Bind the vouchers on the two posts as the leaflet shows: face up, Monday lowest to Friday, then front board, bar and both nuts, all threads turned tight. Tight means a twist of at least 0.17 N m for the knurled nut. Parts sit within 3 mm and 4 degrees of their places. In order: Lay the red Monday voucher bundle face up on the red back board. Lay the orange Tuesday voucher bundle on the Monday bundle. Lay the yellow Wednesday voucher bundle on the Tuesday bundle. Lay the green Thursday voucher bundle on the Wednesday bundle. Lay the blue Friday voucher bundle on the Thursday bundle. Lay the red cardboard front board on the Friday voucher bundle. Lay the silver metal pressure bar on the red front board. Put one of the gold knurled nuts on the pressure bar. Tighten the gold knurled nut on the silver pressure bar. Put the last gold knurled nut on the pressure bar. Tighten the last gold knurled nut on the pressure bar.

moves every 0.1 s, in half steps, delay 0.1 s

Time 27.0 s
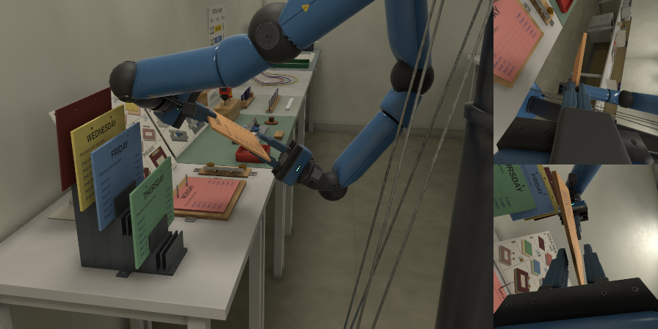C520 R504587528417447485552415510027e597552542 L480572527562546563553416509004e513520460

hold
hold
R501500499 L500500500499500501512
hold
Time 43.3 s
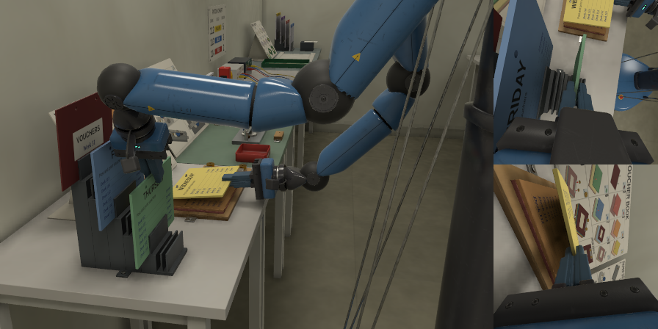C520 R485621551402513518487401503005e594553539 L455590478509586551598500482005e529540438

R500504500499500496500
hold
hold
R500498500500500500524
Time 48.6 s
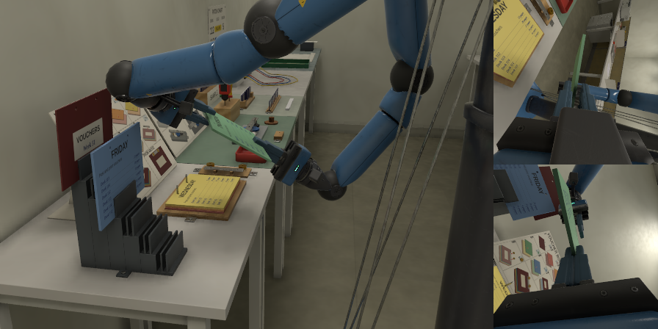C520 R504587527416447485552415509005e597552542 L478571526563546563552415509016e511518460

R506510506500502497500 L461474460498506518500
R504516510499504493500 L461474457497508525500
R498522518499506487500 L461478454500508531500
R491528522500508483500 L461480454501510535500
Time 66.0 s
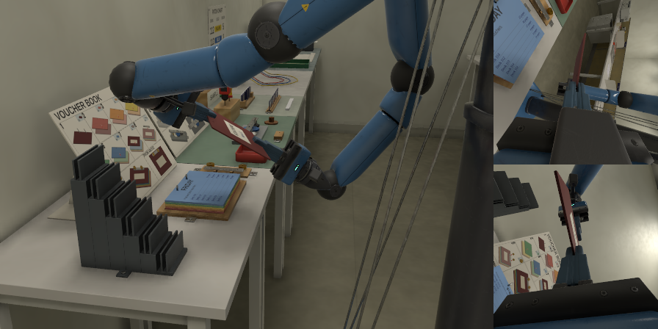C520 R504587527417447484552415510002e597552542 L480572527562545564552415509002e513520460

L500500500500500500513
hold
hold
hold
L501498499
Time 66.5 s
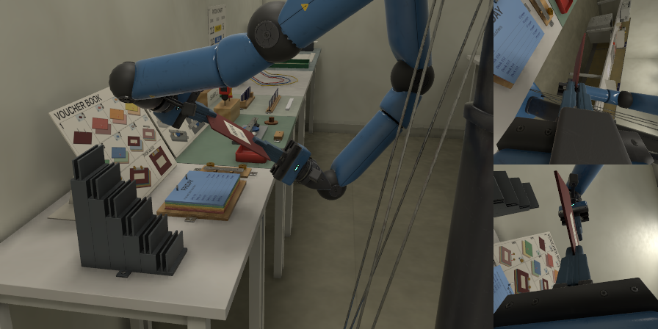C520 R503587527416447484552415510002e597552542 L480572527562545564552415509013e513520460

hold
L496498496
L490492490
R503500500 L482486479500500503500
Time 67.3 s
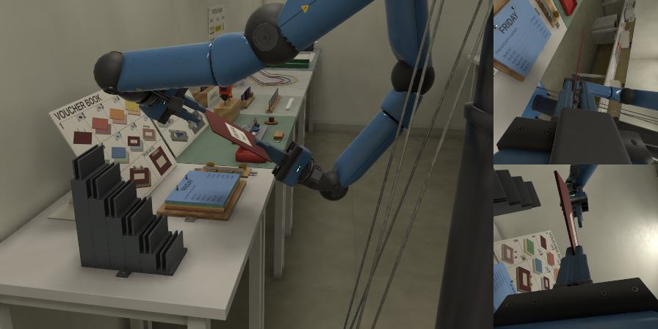C520 R504589528415449485550414509002e597552542 L473569518558551564558419511015e512520456

R490536527500512477500 L488518431495494532500
R481540532500516472500 L500530431495494535500
R477542534499516470500 L511538431494494534500
R475544535499516470500 L519542437494494534500
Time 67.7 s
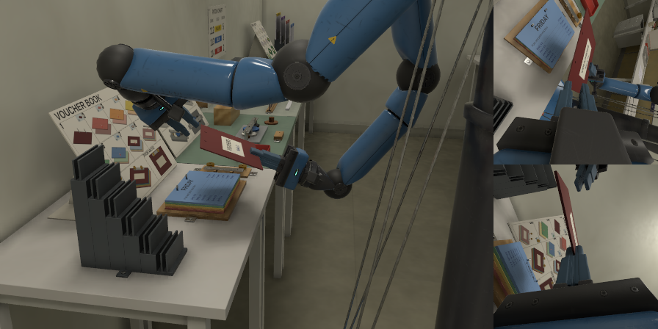C520 R501597535406466494534406505002e600551541 L471573503541566563576437517015e522533447

R477544536500518469500 L526544447492494535500
R478544535500518469500 L533544457490494535500
R480544536500516469500 L537540467488494534500
R481542535499516470500 L540534478488494531500
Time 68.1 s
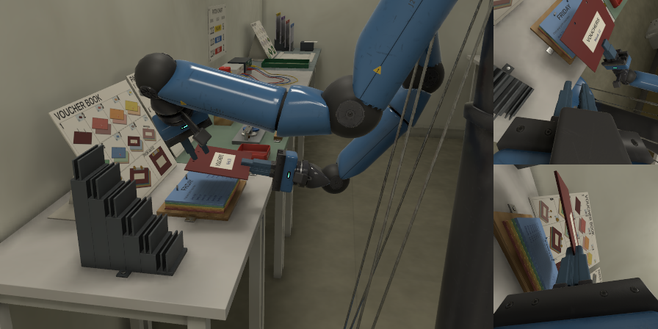C520 R496607542401488507512401502002e602551541 L477583491519578560588460525015e541546440

R483538531499514473500 L540526486488494528500
R487530524499510479500 L531518492491496522500
R491520517500508486500 L520510497496496515500
R494512508500506492500 L510504499497498508500
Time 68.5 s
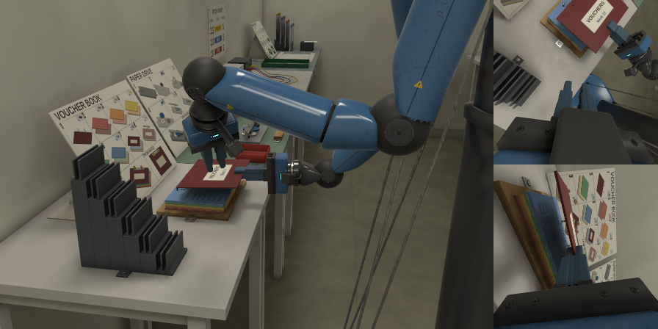C520 R493615548401507516494400502002e603551540 L484588489500584554593480530015e559552437

hold
hold
hold
L501500501
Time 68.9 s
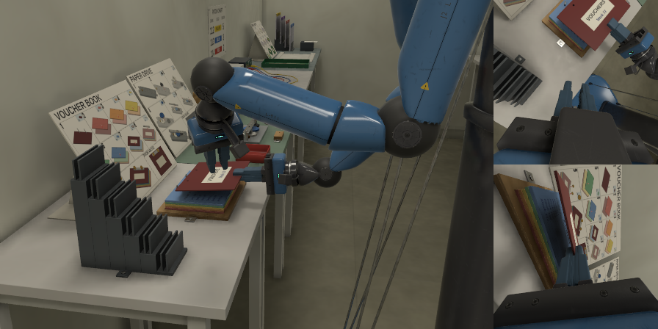C520 R492616549402509518491400502002e602551540 L485588488498585553593483531015e562553436

hold
hold
L501500501
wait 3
R496500501 L501500499
R490500504
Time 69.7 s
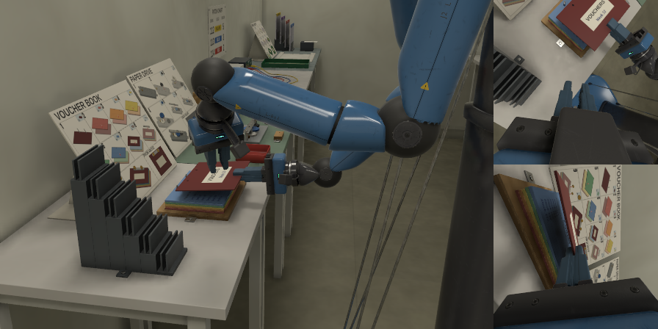C520 R492616549402509518491400502002e602551540 L485589489498585553593482531015e562553436

R482500507
R476502507501500501500
R474504505
R477506505
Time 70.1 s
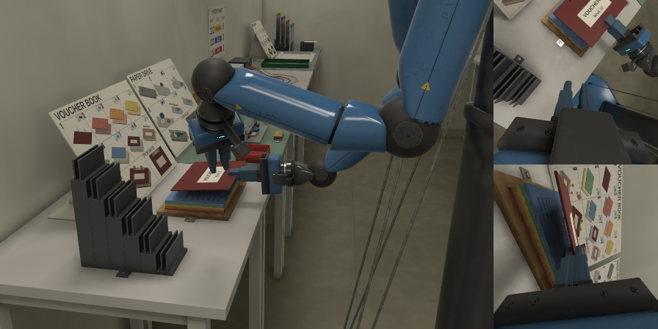C520 R488617550402509517491400502002e599552539 L486589489498585553593482531015e562553436

R486510503
R493512501500500497500
R497510500500498494500
R500506500499498493500
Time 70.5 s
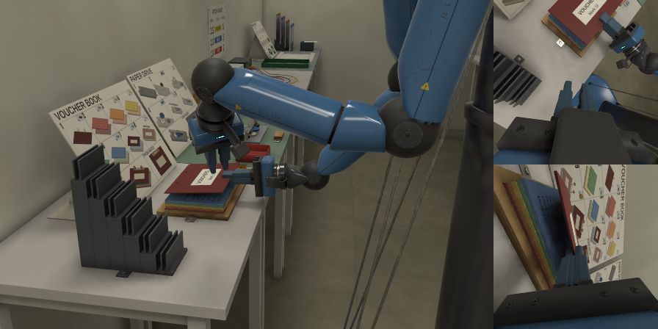C520 R485619551402509517491400501002e594553539 L485589489498585553593482531015e562553436

R500504500497500491500
R500504500497500491500
hold
R500500500
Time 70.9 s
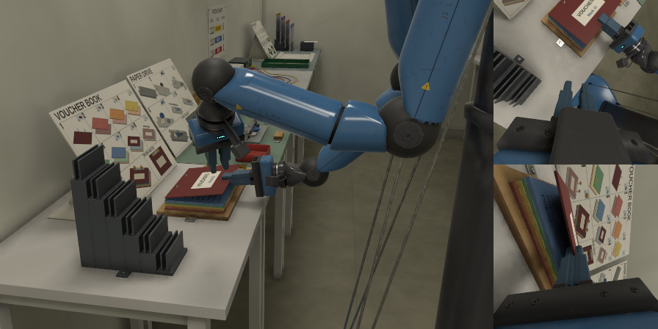C520 R485620551403515517485401503002e596552538 L486589489498585553593482531015e562553436

hold
hold
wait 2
R500498500500500500526
hold
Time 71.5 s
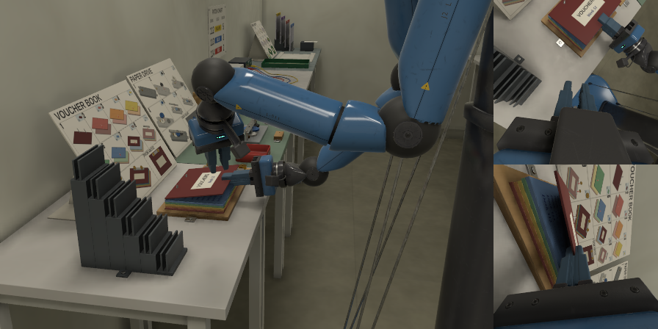C520 R485620551403515517485401503002e596552538 L485589489498585553593482531015e562553436

hold
hold
hold
hold
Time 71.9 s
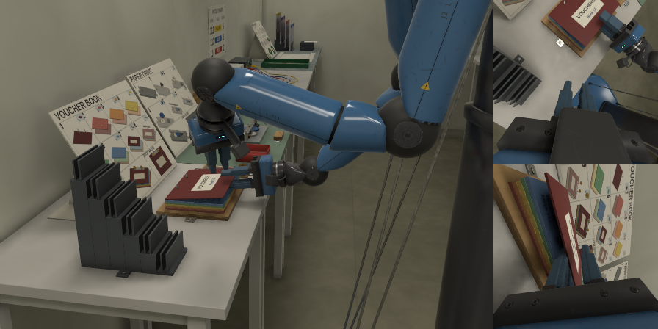C520 R485620551403515517485401503028e596552538 L485589489498585553593482531015e562553436

R504500499
R511502497
R521500496
R534498495497502500500
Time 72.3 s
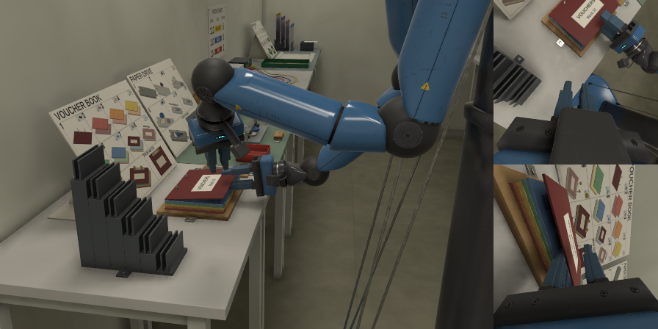C520 R485620551403515517485401503028e597552538 L485589489498585553593482531015e562553436

R537492495492502500500
R528482498483502500500
R514476503476504498500
R498474507469506497500
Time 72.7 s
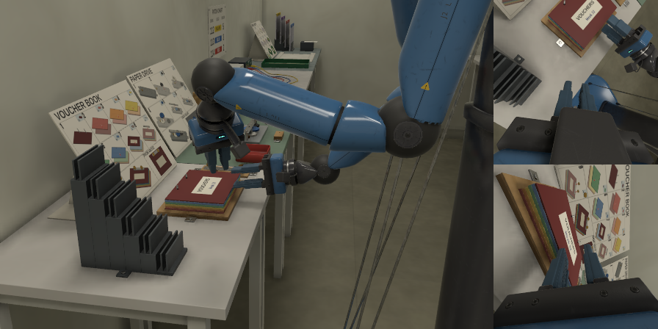C520 R492618550403516517485402510028e604550539 L486589489498585553593482531015e562553436

R484474510466508497504
R473480512465508495500
R467486515465510492500
R463490519465510490500
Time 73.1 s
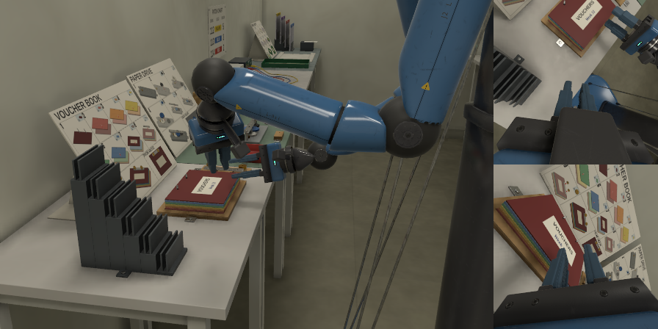C520 R489613552404524517483408535028e608549537 L485589489498585553593482531015e562553436

R464494518469510491500
R471498519478508491500
R477500517482506493500
R479500518482506493500
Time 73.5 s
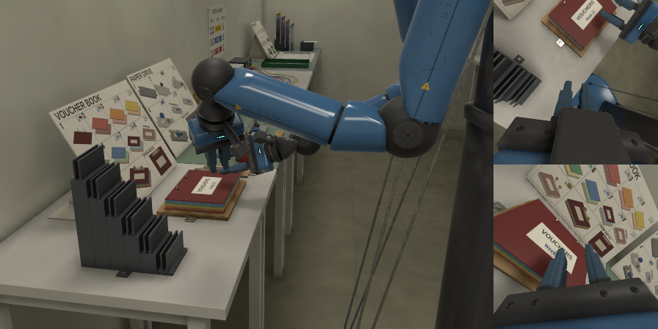C520 R482611556408534517481419556032e604550535 L485589489498585553593482531015e562553436

R474500525479510490500
R470502535475514485500
R470504541472518483500
R474504545472520483500
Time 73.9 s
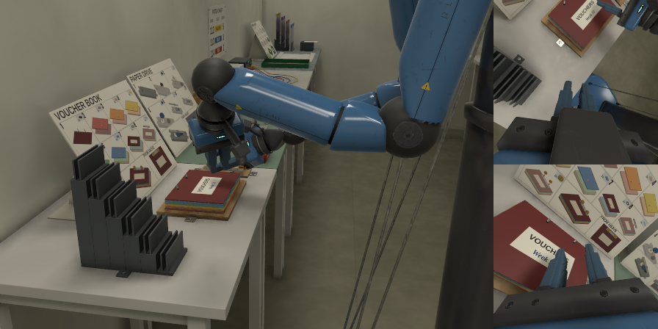C520 R476612561412544517479431570032e598552534 L486589489498585553593482531015e562553436

R478504546473520484500
R484502549475520483500
R489500552475520483500
R495500552475522483500
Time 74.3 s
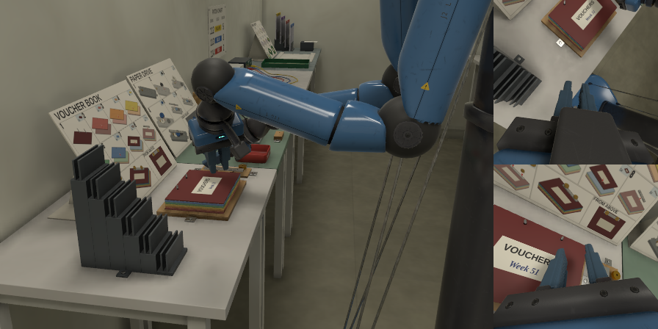C520 R471613571422559519483450585032e589554535 L485589489498585553593482531015e562553436

R502502551475522483500
R508500551475522483500
R515500550475524483500
R522498548476524484500
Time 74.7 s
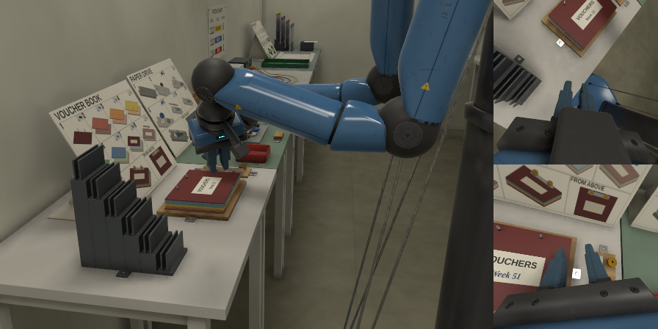C520 R471613582433572518493470595032e581554537 L485589489498585553593482531015e562553436

R529498544475524485500
R535498542475522485500
R535504536478520488500
R531512529480518491500
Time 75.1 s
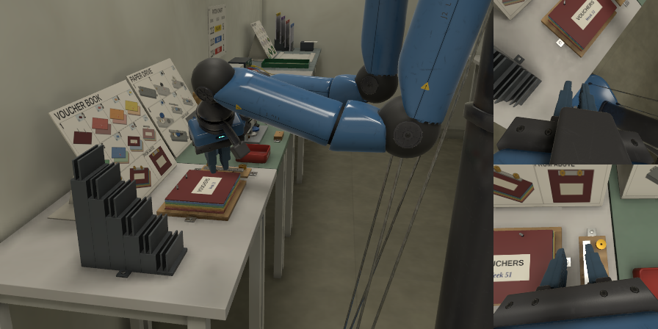C520 R477613592445582514508489599032e575555540 L485589489498585553593482531015e562553436

R519524520485514493500
R508532514492508494500
R500530506
R496522501
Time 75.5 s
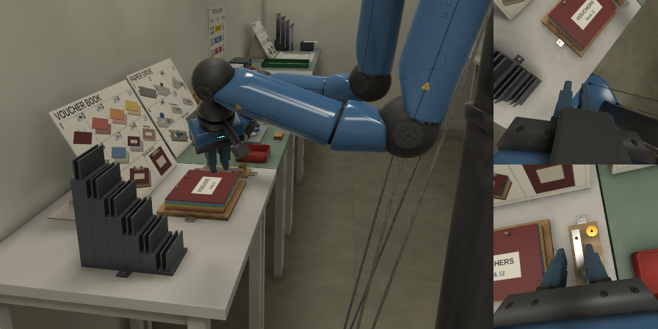C520 R482617597451586509518499598032e572555542 L486589489498585553593482531015e562553436

R496512501500500500500
hold
hold
R501504499
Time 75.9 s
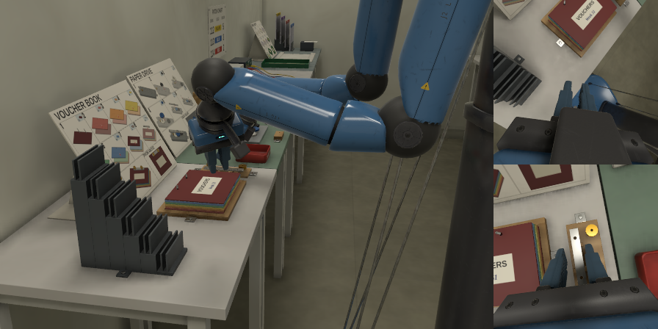C520 R481621598451587509518500598032e571554543 L485589489498585553593482531015e562553436

R500510500
R500518500
R500524500500502500500
R500528500
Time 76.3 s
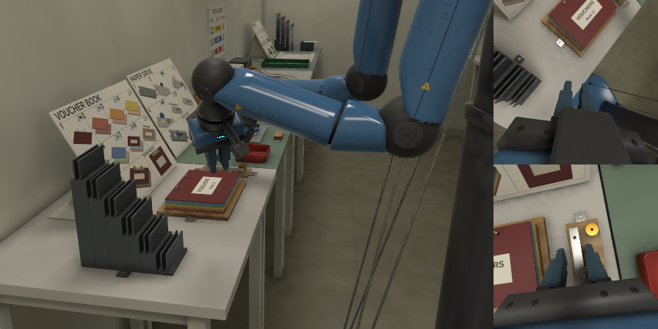C520 R481623598451587509518500598032e570554543 L485589489498585553593482531015e562553436

R500528500
R500520500
R500512500
R500506500
